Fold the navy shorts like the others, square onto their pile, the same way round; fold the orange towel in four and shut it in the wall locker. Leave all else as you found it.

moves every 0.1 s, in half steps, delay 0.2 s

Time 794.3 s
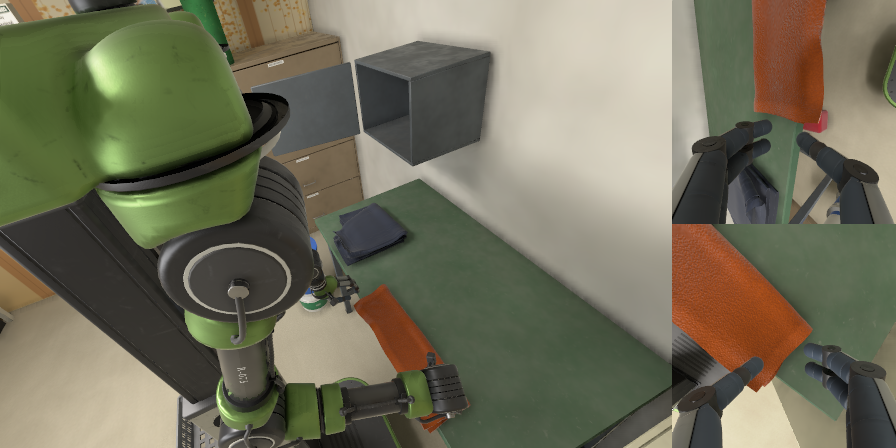C539 R527714325536592514587472460044t500469645i512530647m488530647e441632297 L474717417565572526433570474027t500522646i512479647m488479646e378620395

R508500503506536519500
R509500501505536516500
R506502502505536516500
R506504502504536515500
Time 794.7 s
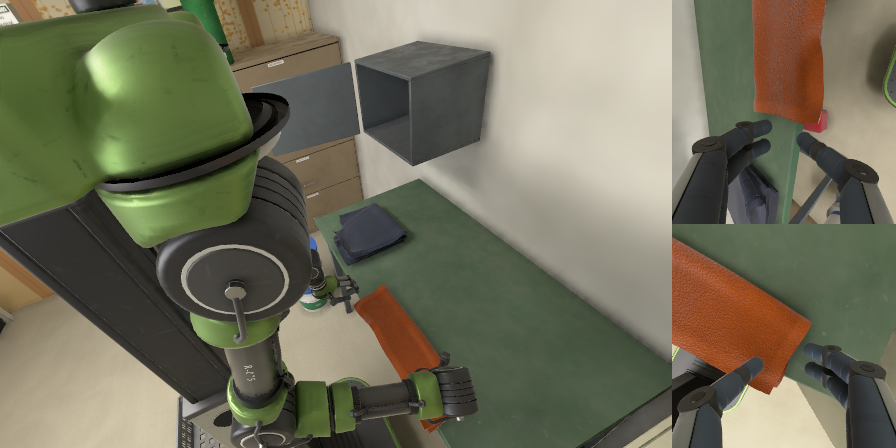C539 R529715325526596510577485438044t500469645i512530647m488530647e446633298 L474717417565572526433570474027t500522646i512479647m488479646e378620395

R506506502504534515500
R507506500502534514500
R504508501502534514500
R503508500502534514500
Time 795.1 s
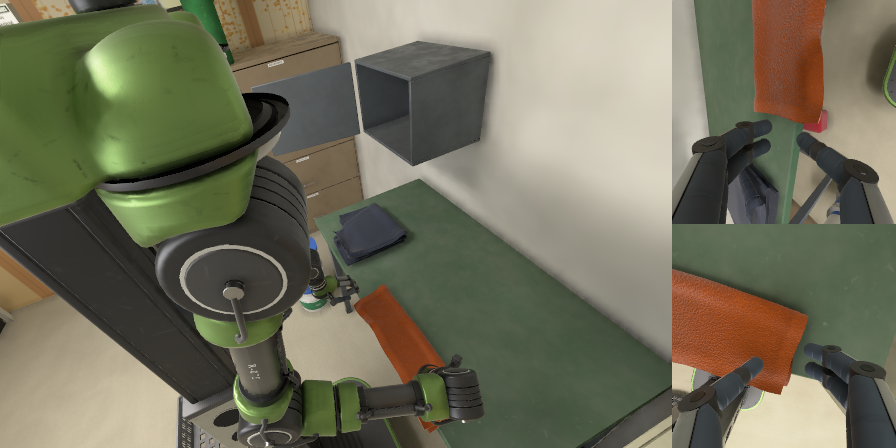C539 R530715326520598508565492425044t500469645i512530647m488530647e448634299 L474717417565572526433570474027t500522646i512479647m488479646e378620395

R503508500502534514500
R504508498502532511500
R504506498501528508500
R501506498500522507500
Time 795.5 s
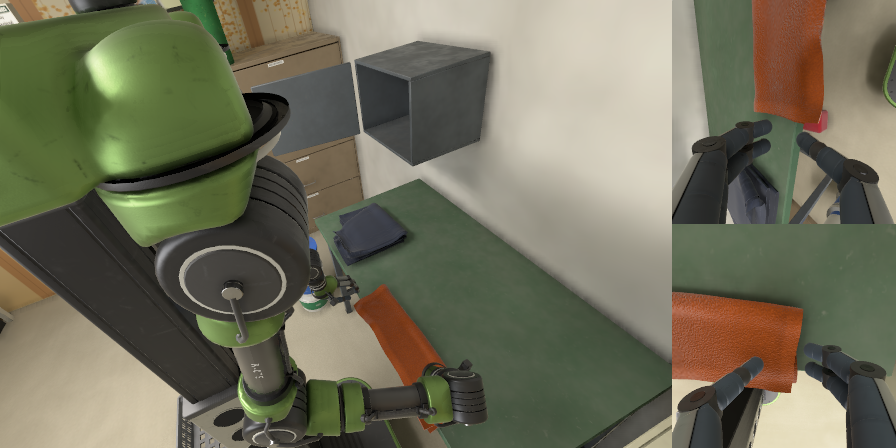C539 R530717326513599506549498413044t500469645i512530647m488530647e450634300 L474717417565572526433570474027t500522646i512479647m488479646e378620395

R501504498499516504500
R500504500499510504500
hold
R500500500500502500500
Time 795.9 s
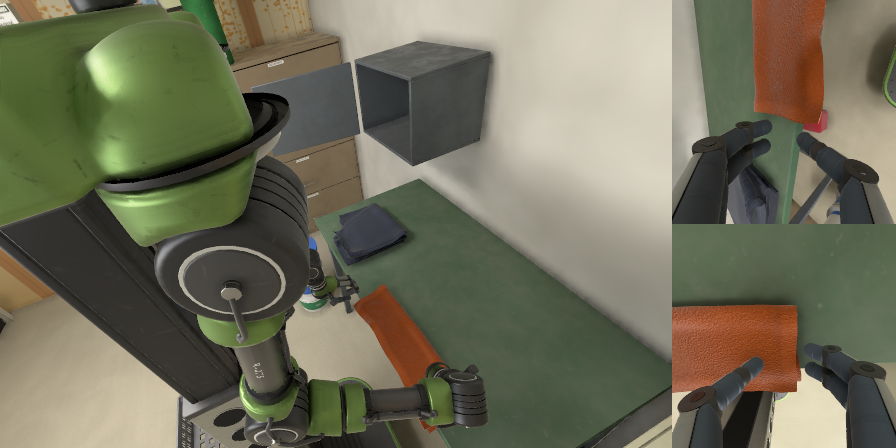C539 R531718325510599504538500408044t500469645i512530647m488530647e451634300 L474717417565572526433570474027t500522646i512479647m488479646e378620395

hold
hold
hold
R501500498
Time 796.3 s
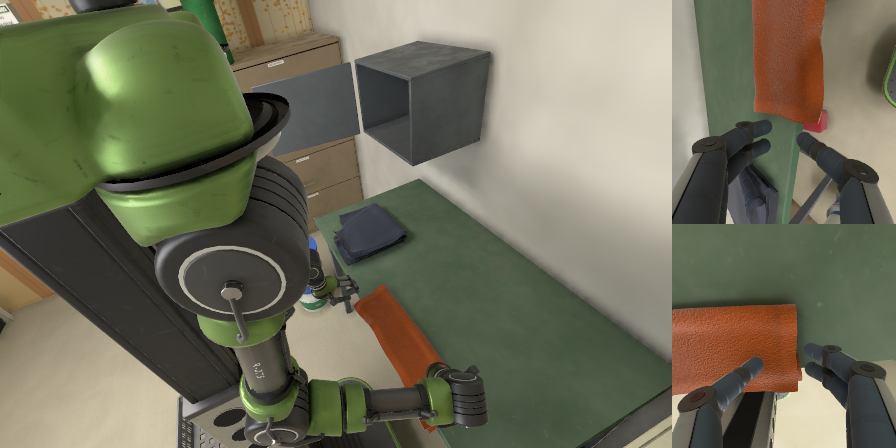C539 R531718325510599504537500407044t500469645i512530647m488530647e451634300 L474717417565572526433570474027t500522646i512479647m488479646e378620395

R502500497 B500501500
R504500495 B499503500
R505500494 B499504500
R506498492 B499505500
R507498490 B499505500
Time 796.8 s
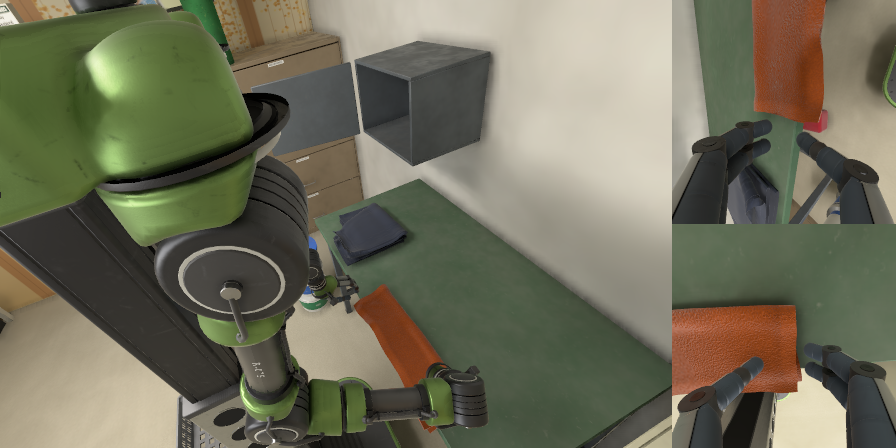C539 R531718325510599504537500407044t500469645i512530647m488530647e451634300 L474717418565572526433570474027t500522646i512479647m488479646e377620395

R508500489 B498506500
R509500487 B498507500
R510500483 B498508500
R511500481 B498509500
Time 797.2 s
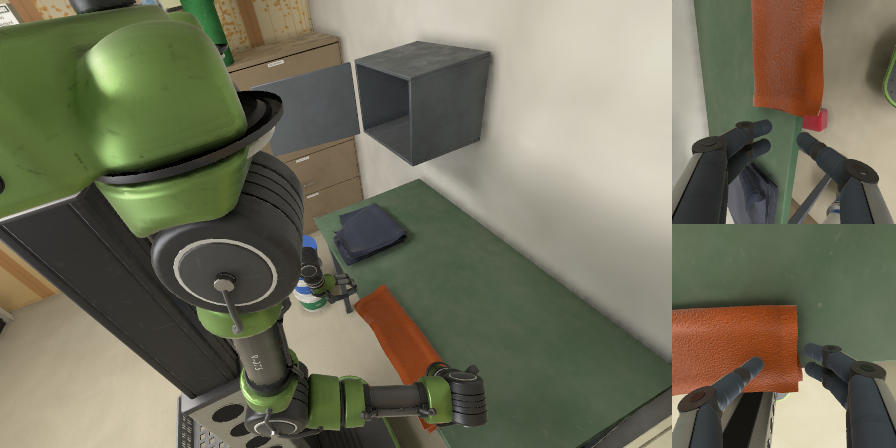C539 R531718326510599504537500407044t500469645i512530647m488530647e450635303 L472717420565572525433570474027t500522646i512479647m488479646e376620397

R514500481 B498510500
R515500479 B497511500
R517498477 B497512500
R516498475 B497512500
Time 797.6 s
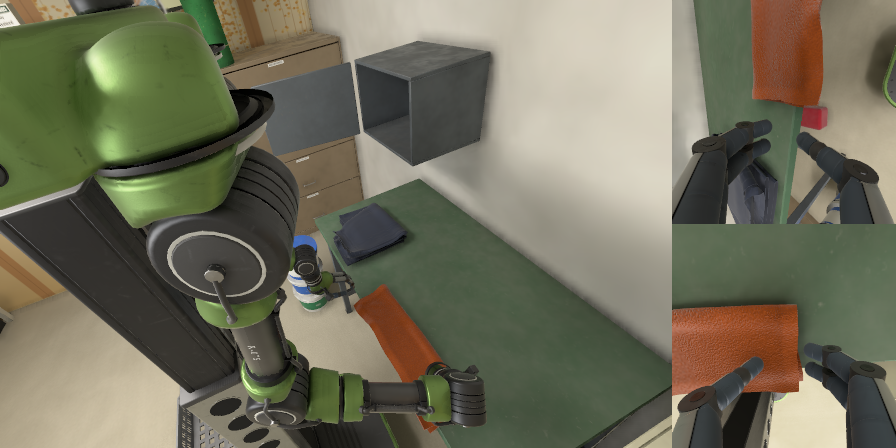C539 R531718326510599504537500407044t500469645i512530647m488530647e450635307 L470717423565572526433570474027t500522646i512479647m488479646e374620400

R517498473 B497513500
R520500473 B497513500
R521500471 B496514500
R521500471 B496515500
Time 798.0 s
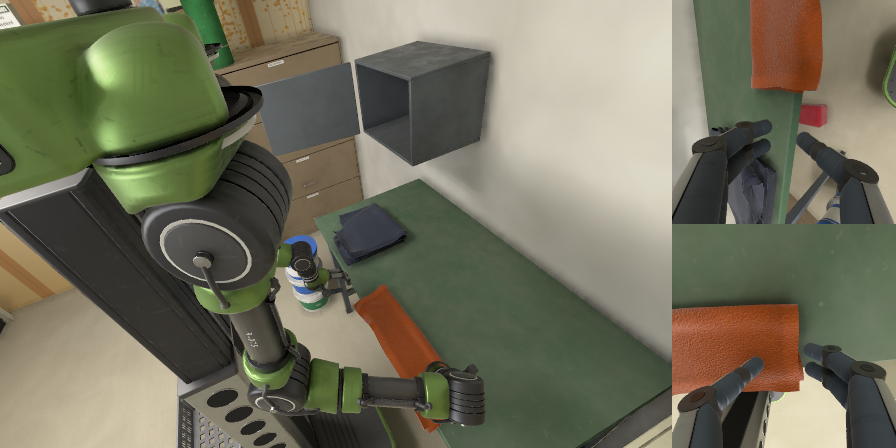C539 R530718326510599504537500407044t500469645i512530647m488530647e450636314 L466717428565572526433570474027t500522646i512479647m488479646e370620405

R521500468 B496516500
R521500468 B497516500
R521500468 B496516501
R525498466 B496516501
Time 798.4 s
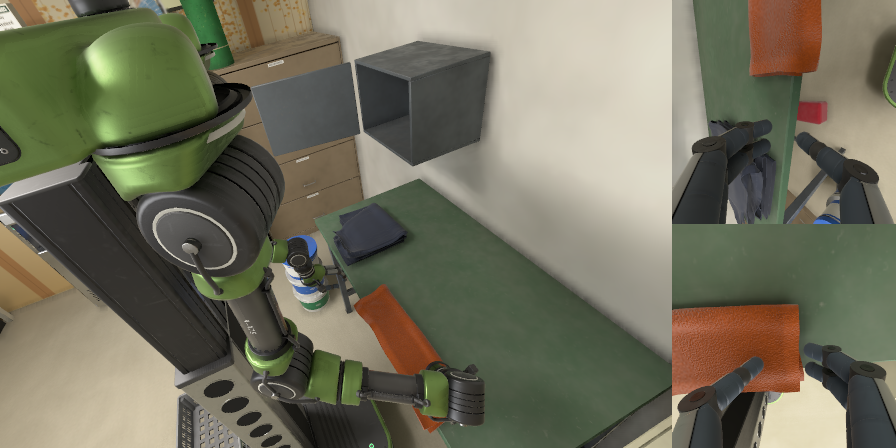C539 R530718326510599504537500407044t500469645i512530647m488530647e450636319 L462717434565572526433570474027t500522646i512479647m488479646e366620411

R523500465 B496516500
R523498465 B496517500
R525500466 B496517500
R525500466 B496518500
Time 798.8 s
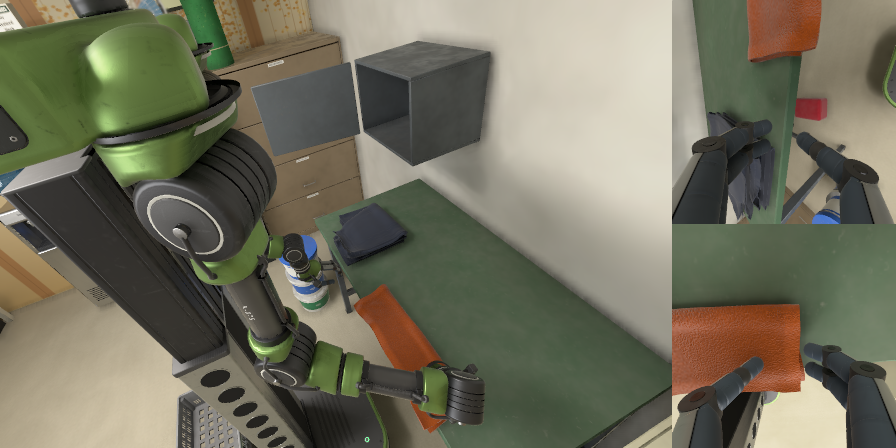C539 R530718326510599504537500407044t500469645i512530647m488530647e451636323 L459717439565572526433570474027t500522646i512479647m488479646e363620415

R526498464 B496517500
R524498463 B495518500
R524498463 B495517500
R523500465 B496517500
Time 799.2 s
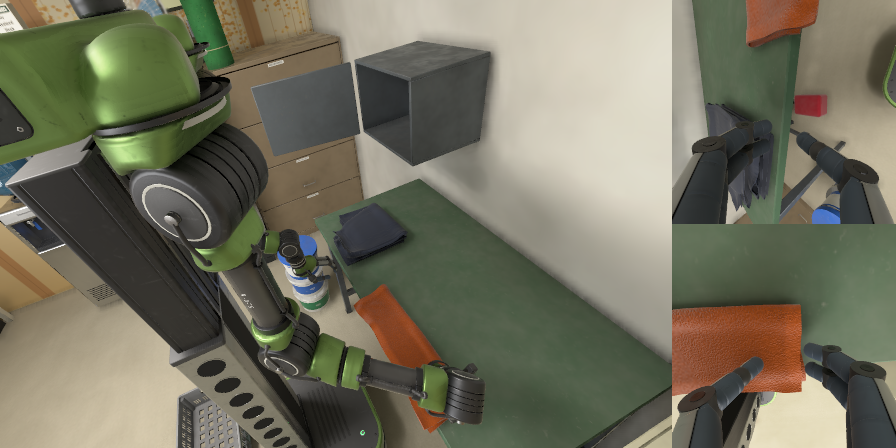C539 R530718327510599504537500407044t500469645i512530647m488530647e452637329 L455717445565572526433570474027t500522646i512479647m488479646e359620421

R523500465 B496517500
R525500466 B496517500
R525498466 B496517500
R522498467 B496516500
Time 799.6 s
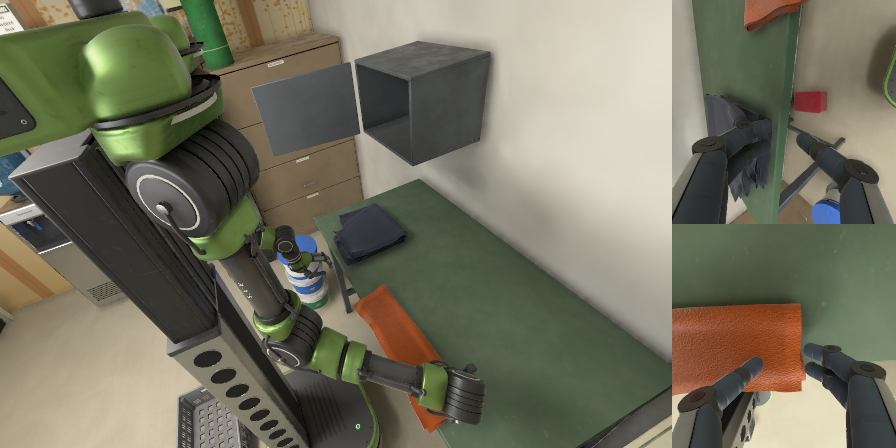C539 R530718327510599504537500407044t500469645i512530647m488530647e453636333 L450717451565572526433570474027t500522646i512479647m488479646e354620427

R522498467 B496516500
R521500468 B496515500
R521500468 B497515500
R518500471 B497514500
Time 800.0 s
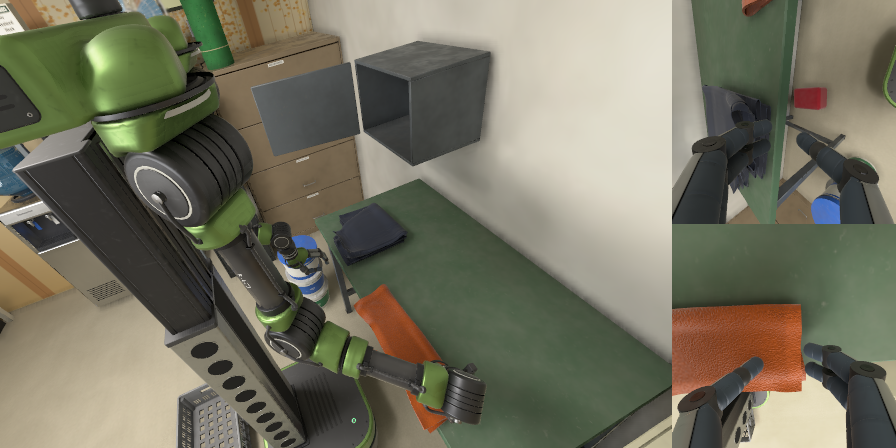C539 R530718327510599504537500407044t500469645i512530647m488530647e455636337 L446717458565572526433570474027t500522646i512479647m488479646e349620434

R520498473 B497513500
R519498474 B496513500
R519498474 B497512500
R515500476 B497512500
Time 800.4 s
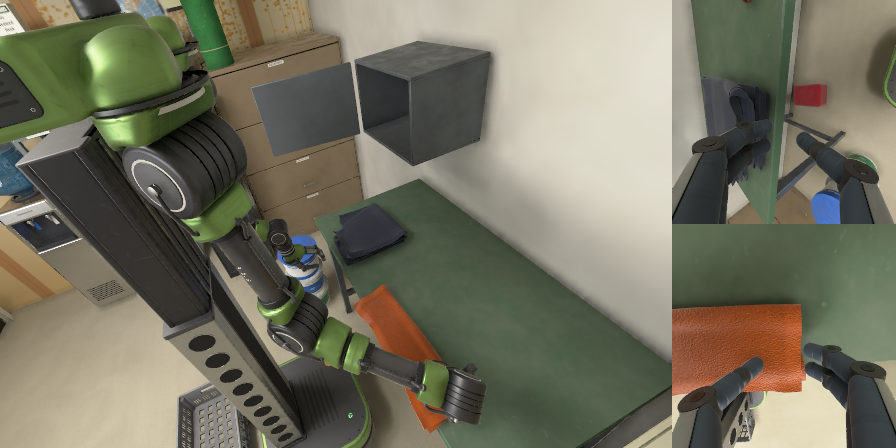C539 R530718327510599504537500407044t500469645i512530647m488530647e456635339 L443717462565572526433570474027t500522646i512479647m488479646e347620438

R514500478 B497511501
R514500478 B497510500
R511498481 B498509500
R511498481 B498508500
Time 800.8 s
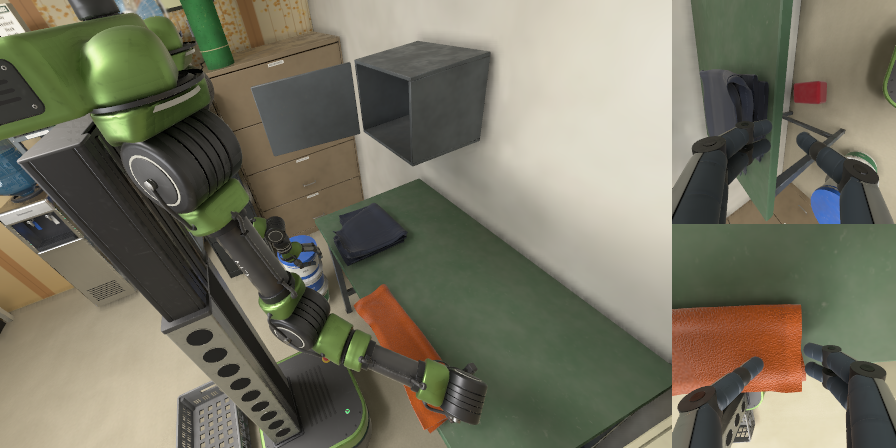C539 R530718327510599504537500407044t500469645i512530647m488530647e457634341 L440717466565572526433570473027t500522646i512479647m488479646e343620442

R512500484 B498507500
R509500487 B499506500
R508498489 B499506500
R506498492 B499505500
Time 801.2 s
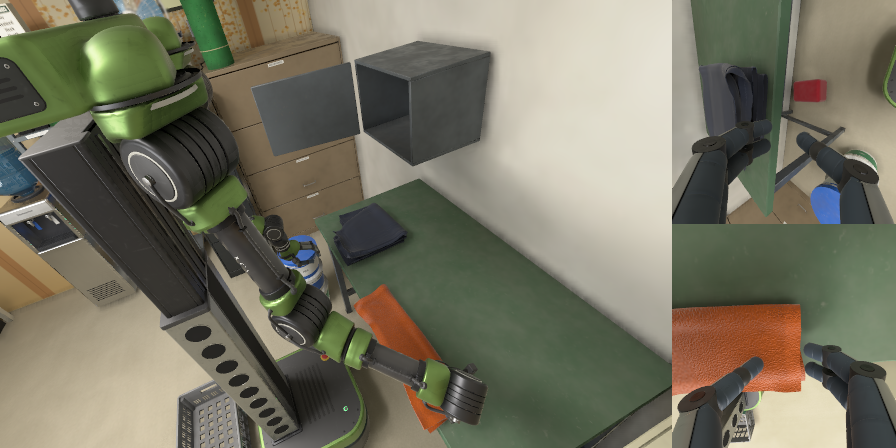C539 R530718326510599504537500407044t500469645i512530647m488530647e458633342 L438717469565572526433570474027t500522646i512479647m488479646e341620445

R503498492 B499503500
R501500496 B500502500
R501500496
R501500498
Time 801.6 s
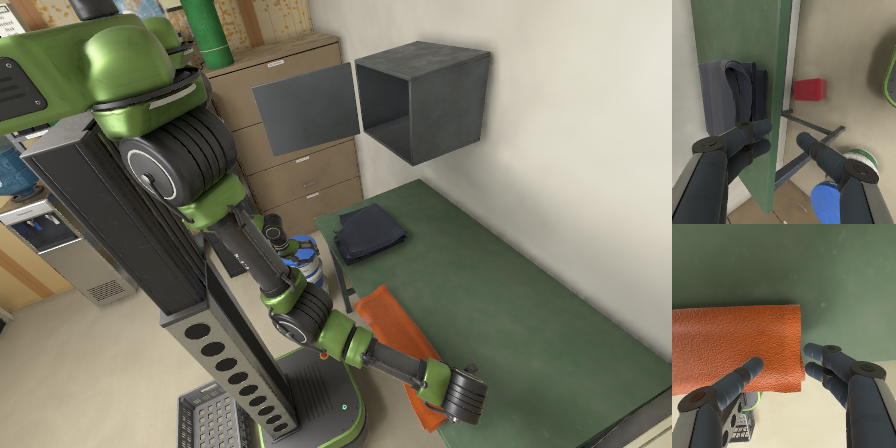C539 R530718327510599504537500407044t500469645i512530647m488530647e458633343 L437717470565572526433570473027t500522646i512479647m488479646e340620447

hold
hold
hold
R500506500500500503500
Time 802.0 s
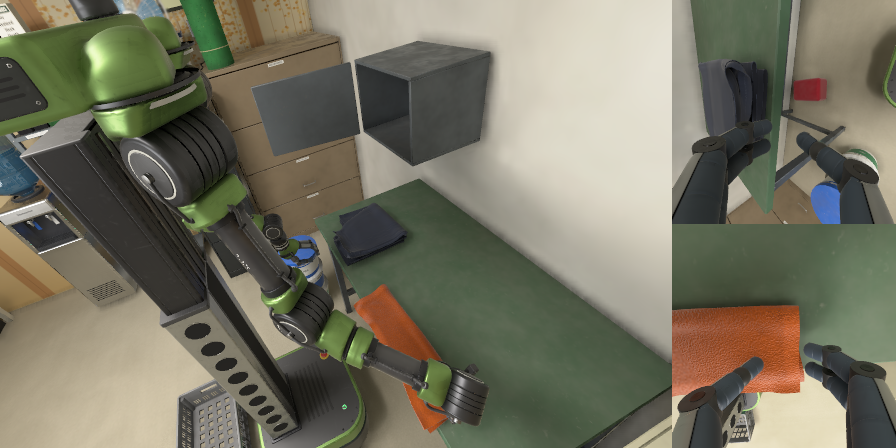C539 R531718326510599504537500407044t500469645i512530647m488530647e459632343 L437717470565572526433570474027t500522646i512479647m488479646e340620447

R502512497502500507500
R504522495503500510500
R505526494503500512500
R504530495503500512500
R502530497502500511500
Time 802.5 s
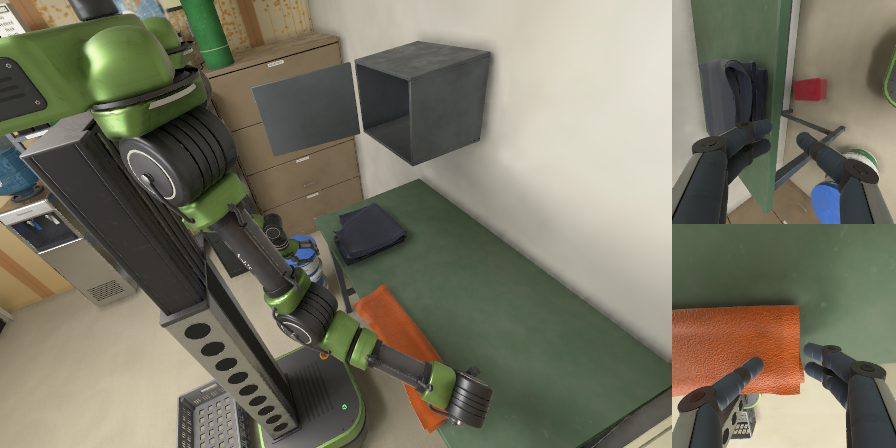C539 R531721326506600505537503407044t500469645i512530647m488530647e464630340 L437717470565572526433570474027t500522646i512479647m488479646e340620447

R500530500
R499528502498500506500
R497524500499500504500
R497520500
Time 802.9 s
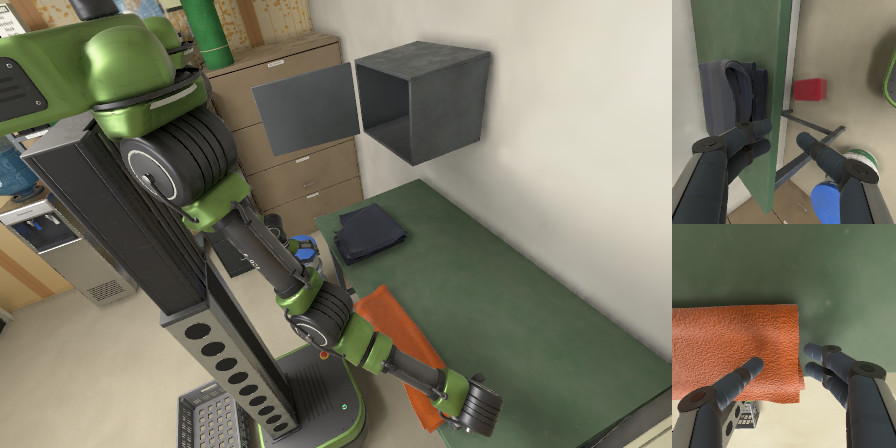C539 R532726325500600506536506407044t500469645i512530647m488530647e472627337 L437717470565572526433570474027t500522646i512479647m488479646e340620447

hold
hold
hold
hold
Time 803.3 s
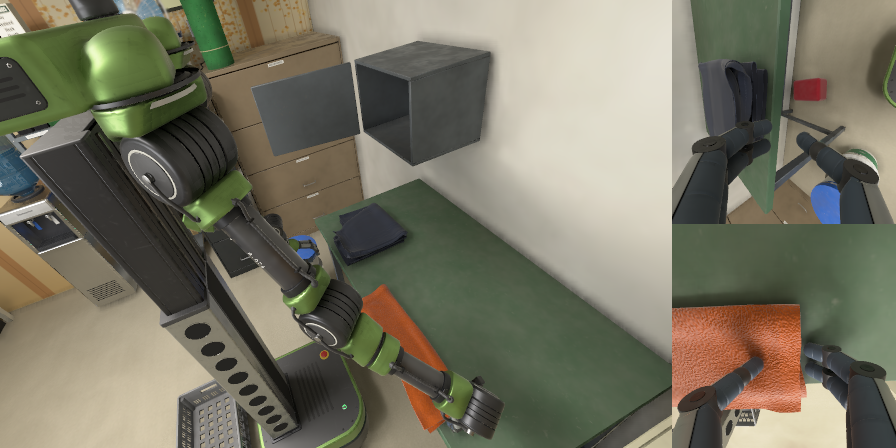C539 R532729325498600506536506407044t500469645i512530647m488530647e475625335 L437717470565572526433570474027t500522646i512479647m488479646e340620447

R498502503t500505500i500494500m500495500
R496502505
R497502508m500495500
R496502509t500505500i500494500m500495500
R496502509t500505500i500494500m500495500
